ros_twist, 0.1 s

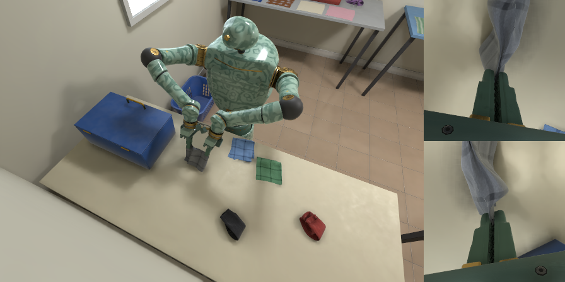R 541 -86 107, 37 6 -93, 93 0 37, 3. L 539 20 105, 37 -14 -92, -93 -1 -37, 3. Base. Camera 990 243 960, -51 -23 -83, -42 91 1

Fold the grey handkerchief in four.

right_twist: {linear: {x: -0.076, y: -0.003, z: -0.038}, angular: {x: -0.01, y: -0.06, z: 0.00}}
right_gripper: {position: 0.003}
left_twist: {linear: {x: -0.077, y: 0.002, z: -0.032}, angular: {x: -0.03, y: -0.07, z: 0.00}}
left_gripper: {position: 0.004}
cmd_vel: {linear: {x: 0.000, y: 0.000}, angular: {z: 0.00}}
